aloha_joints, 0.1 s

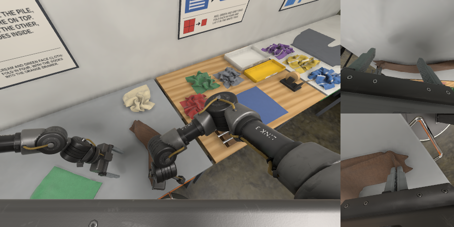R joints 65 -10 -118 105 -65 -38 114, 268 61 850, 7 18 -98, -100 6 -6, 3. L joints 57 60 -105 119 -33 -13 41, 322 241 878, 0 -50 -86, 100 0 0, 100. Torso joints 876. Base. Head 0 54. Camera 124 0 1562, 58 0 -81, 0 -100 0
[0.998, 1.053, -1.826, 2.083, -0.583, -0.225, 0.717, 0.90, 1.128, -0.166, -2.051, 1.833, -1.128, -0.663, 1.989, 0.03, 0.876, 0.000, 0.000, 0.000, 0.001, 0.950]

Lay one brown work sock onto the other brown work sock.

[0.999, 1.052, -1.826, 2.082, -0.583, -0.224, 0.718, 0.90, 1.152, -0.127, -2.001, 1.823, -1.107, -0.545, 1.923, 0.00, 0.876, 0.000, 0.000, 0.000, 0.002, 0.949]
